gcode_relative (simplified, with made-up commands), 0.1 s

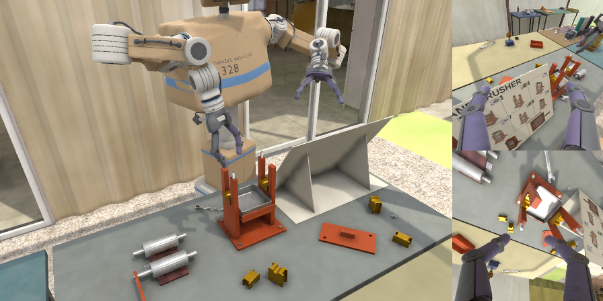R 354 -325 312, 29 10 -95, -20 98 4, 59, tips 0 -38 146, 0 37 147. L 388 77 380, 50 -71 -50, -78 -62 11, 126, tips 0 75 146, 0 -74 147. Base. Camera 946 -894 788, -64 59 -49, 70 71 -5

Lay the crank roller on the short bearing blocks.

T1 G91 G1 X-6.8 Y-21.1 Z-12.5 A-3.2 B0.6 C3.8 S59.1
